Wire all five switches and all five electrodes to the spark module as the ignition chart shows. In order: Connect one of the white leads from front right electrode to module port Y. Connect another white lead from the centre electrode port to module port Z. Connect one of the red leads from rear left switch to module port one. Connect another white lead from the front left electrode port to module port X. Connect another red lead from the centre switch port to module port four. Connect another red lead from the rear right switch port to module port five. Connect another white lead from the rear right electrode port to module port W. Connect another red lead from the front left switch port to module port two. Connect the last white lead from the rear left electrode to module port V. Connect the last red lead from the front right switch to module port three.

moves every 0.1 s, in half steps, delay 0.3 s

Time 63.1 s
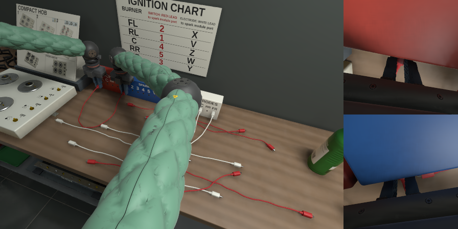C544 R444657450501600501595500469014e513578343 L405657461500600501595500469014e321553375

R506492508 L506494516
R506496510 L506496512
R506496512 L508494514
R508494514 L508494516502500500500
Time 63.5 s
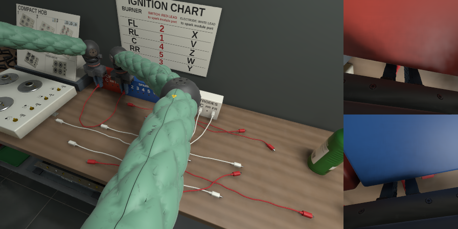C544 R444657451501600501595500469014e512578343 L405657464501600501595500469014e323553376

R510494518 L506494520
R510494520 L506494520
R508494516 L506494518
L506496516
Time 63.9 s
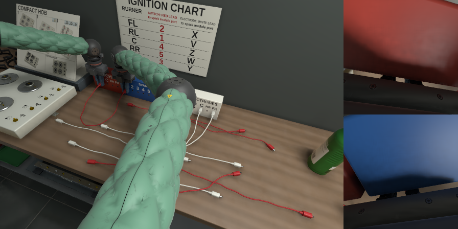C544 R445657454500600500595500469014e508579344 L406657467500600500595500469014e327555377

R504494506 L502494508
R502494498 L500494498
R502494496e486506504 L500494496e508502502
R502494496
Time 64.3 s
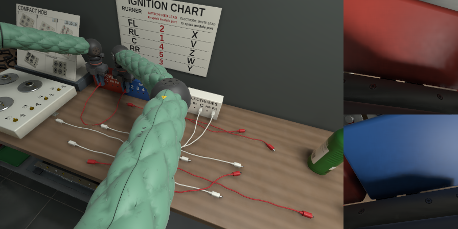C544 R445657454500600499595499469014e506579345 L406657467500600500595500468014e328557377

L500494498
hold
R502494498502500500510 L500494498502500500510
R502494498502500500505 L500494500502500500505
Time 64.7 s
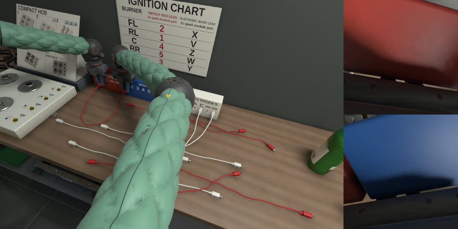C544 R445657454500600500595500469014e509579344 L406657467500600501595500468014e326555377

R504492500 L502494502
hold
L500494496
R502490498 L500492494
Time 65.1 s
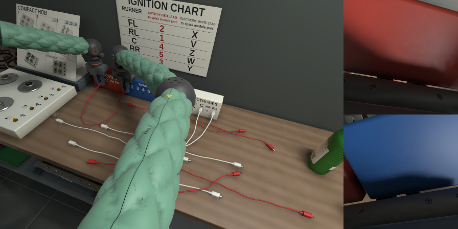C544 R445657454500600500595500469014e509578344 L407657467501600501595500468019e326554377

R502488496 L500490494
R502478494 L500480494
R504466490502502500500 L500466492500498500500
R518452478502506500500 L504450482500492500500
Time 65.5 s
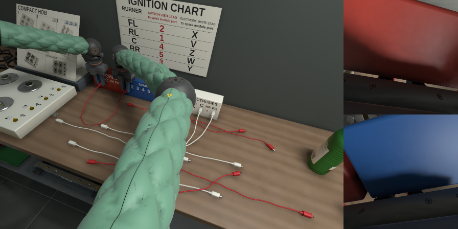C544 R445656454500600501595500469019e509578344 L406656467501600501595500468019e326554377

R540448460500512500509 L506446470500486500509e504486500
R574460438500522500500 L514460454500476500500e504486500
R600482420500532500500 L518482442500468500500e506494502
R612502414498536502500 L522500438498464500500e508500502
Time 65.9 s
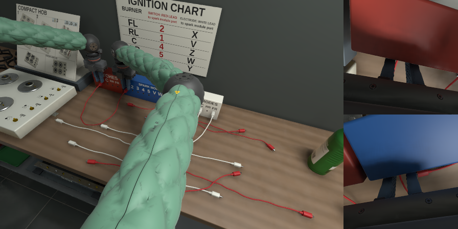C544 R449648450501600502593500464019e519573342 L407648464501600502596500474023e322549376

R612508414498536502500 L522506440498462500500e510506504
R612510414498536500500 L518510438498462500500e508510504
R608510414498536500500 L518508438500464500500e510506504
R612510410498538500500 L518506438500462500500e512502504
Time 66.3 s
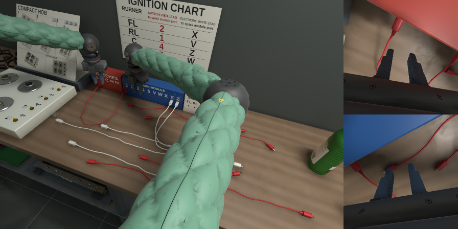C544 R472646432501600502582500442028e547571330 L411647451500600501600500500028e319544374

R614510408498538500500 L518506436498462500500
R616510410498536502500 L520508436498462500500
R612510412500536502500 L522506440500464500500
R614510412500536500500 L520508440500462500500
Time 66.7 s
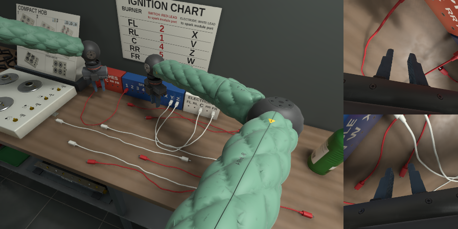C544 R496649414501600501563500422028e571571312 L415649438500600501596500528028e317542373

R610510414498536500500 L518508438498462500500e522502508
R608508416498536500500 L518508440498464500500
R608508414500536500500 L520508440500464500500
R610508412500534500500 L518510438500462500500
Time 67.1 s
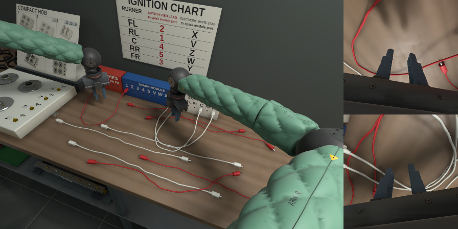C544 R521651395501600501539500408028e590572290 L419652425500600501584500554028e317541373

R610508412498536500500e546498406 L518508436500462500500
R610508414498536500500e540498406 L516508438498462500500
R608508416500536500500e534498408 L516508440498462498500
R606510416500536500500 L518510440500464498500
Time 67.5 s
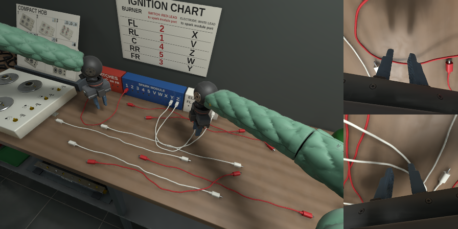C544 R545654377500600500513500401028e604572266 L424654412500600501565500576028e318539373

R602506418500534500500 L516508442500464500500e530504510
R588504428500528500500 L514506450500470500500e530504510
R572504442500524500500 L510506460500476500500e520506508
R548502460498516500500 L504504472498482500500e520510508
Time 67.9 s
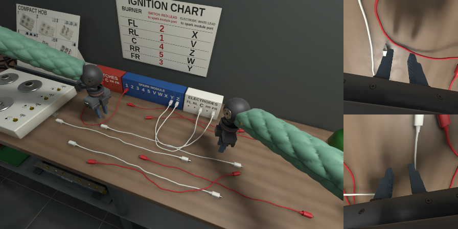C544 R569656358500600501486500401028e611570242 L428656399500600500542500591028e320538374

R528500476498510500500 L502500482498488498500
R512498488 L500500490500494498500
hold
hold
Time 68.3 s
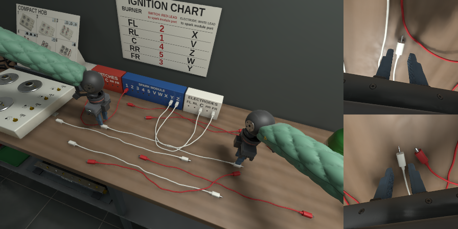C544 R582657349500600500473500404028e613569230 L431657393500600500528500596028e322538374

R498496498
hold
hold
R496496500 L494498500
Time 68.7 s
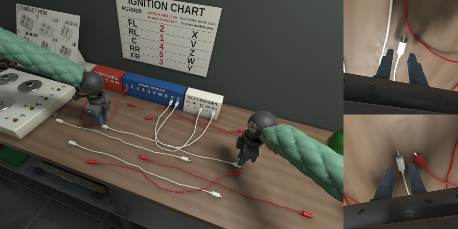C544 R582658349500600500472500404028e614569229 L431658392500600500528500596028e322538374

R492496500 L492498500
hold
hold
hold
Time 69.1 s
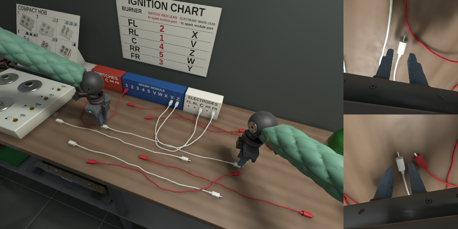C544 R582658349500600500472500404028e614569230 L430658392500600500528500596028e322538374

R498506498 L498508500e510520506
R498518498 L498520500e508540508
R498532500 L496532500e502558508
R498536500 L496538500e506554508
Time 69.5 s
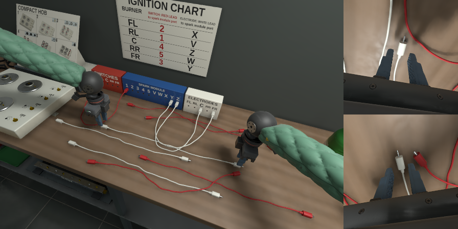C544 R581658349500600500472500404028e613569230 L430658393500600500528500596028e321539374

R498530498 L496534500
R498516498 L498518500
R498506496
L498498496
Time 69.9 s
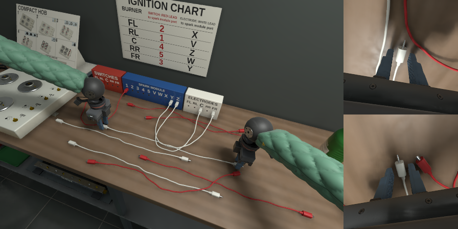C544 R582666349500600500472500404028e613572232 L430666393500600500528500596028e321548375

hold
R496496500500502500472 L496498498500500500472
hold
R498496500
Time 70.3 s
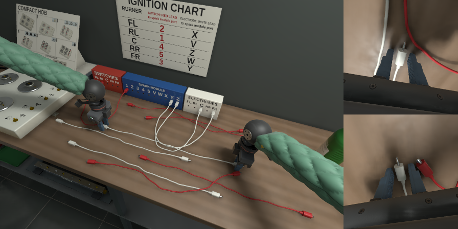C544 R582667349500600500472500404028e613572231 L430667393500600500528500596028e321549375

L498498500
hold
hold
R498478498 L498480498
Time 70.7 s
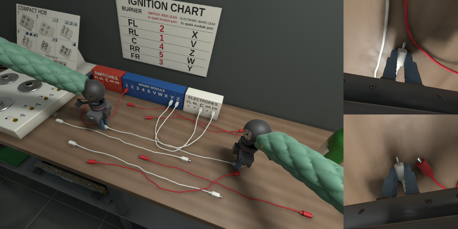C544 R582667349499600500472500404014e613572232 L430667393500600500528500596014e321549375

R496456496502498498500 L498458496500502500500
R496420494500496498500 L498422496500504500500e498466496
R494392492500494500500 L496392492500506500500e490446490
R492380490500490500500 L496380490500510500500e490446488
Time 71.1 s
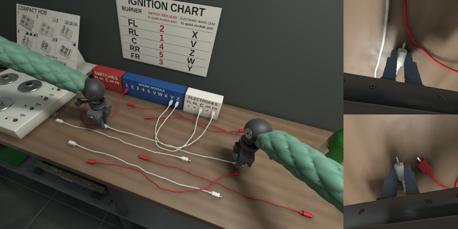C544 R582663349500600500472500404014e613571230 L430663393500600500528500596014e320547374

R490392482498484500500 L496394486500516500500e488456488
R484422478498472500500 L496424480500528500500
R480454470500462500500 L496456472500540502500
R474478466500456500500 L500480470500548502500
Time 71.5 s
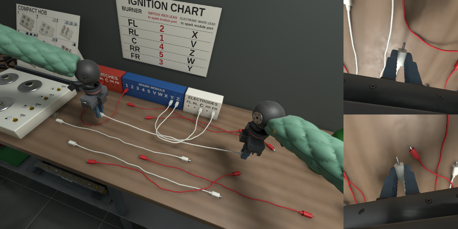C544 R580640346500600500480500402014e614565225 L430640391501600501536499593014e315534371

R470486474500452500500 L508486474500552500500e516500506
R456496512500446500500 L534496496500556500500e546504518
R438504556500442498500 L566506524500558500500e578512530
R432514596500448498500e481506632 L588516550500554500500e602522536
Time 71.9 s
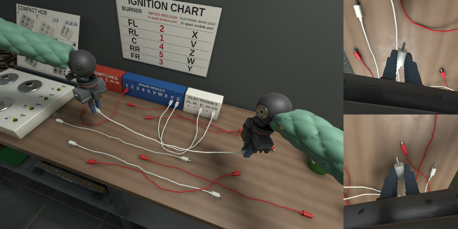C544 R575634340500600500512500401014e615563220 L431634385500600501565500576014e314532370

R430518616500452500500e471508650 L598520564500550500500
R429518620500456500500e463512648 L602518568502546500500
R425516620502456500500e455514646 L602518566502546498500
R426514618502456500500 L602514564502546498500
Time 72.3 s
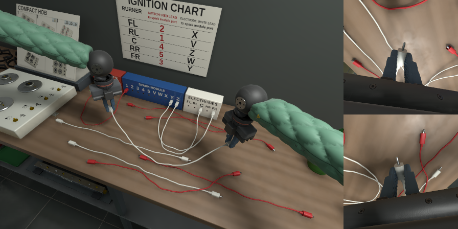C544 R562636359500600500550500414014e611564243 L449637395499600500590501543014e332534376

R428514618502456498500 L602514564502546498500
R427516620502456498500 L602518564502546498500e626556513
R432520618502458500500 L598520566504544498500e622552505
R433524620502460500500 L598524566504544498500e630562501
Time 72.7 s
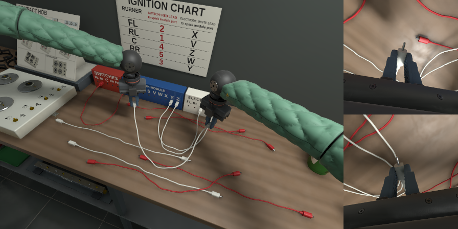C544 R549641383500600500573500432014e605566265 L469641408499600500599501513014e349540380

R444530608504464500500 L588532562502538498500e624570495
R456538584504472500500 L566538550502528498500
R476544552502484498500 L538542534504518500500
R490536528 L518536520
